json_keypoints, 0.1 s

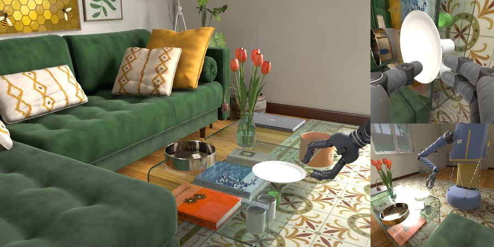R 549 -272 69, 73 0 -68, -68 0 -73, 31, tips 0 -28 176, 15 26 178, -15 27 178. Camera 210 1015 627, 54 -78 -30, -82 -57 -2
{"arm": {"points": [461.2, -272.8, 150.7, 566.8, -272.3, 88.1, 531.9, -272.2, 50.3], "thumb": [0.0, -27.5, 176.4], "index": [15.2, 26.4, 177.6], "middle": [-15.2, 26.5, 177.7]}}

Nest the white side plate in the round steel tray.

{"arm": {"points": [460.8, -272.2, 149.1, 567.1, -272.3, 87.8, 532.6, -272.1, 49.6], "thumb": [0.0, -27.5, 176.1], "index": [15.2, 26.3, 177.3], "middle": [-15.2, 26.7, 177.3]}}
